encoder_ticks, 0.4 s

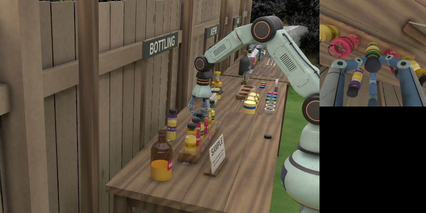R joints 22 33 91 3 51 -106, 504 -199 169, 1 0 -100, 12 99 1, 31, tips 0 -24 144, 21 12 144, -20 12 144. Torso joints 307. Base. Camera 117 1528 743, 31 -90 -30, -94 -34 4
2294,2426,3078,2083,2629,838,31,0,-24,144,21,12,144,-20,12,144,307,0,0,2048

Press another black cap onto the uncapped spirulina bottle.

2292,2442,3074,2081,2622,840,17,0,2,130,-11,-7,122,12,-7,121,306,0,0,2048
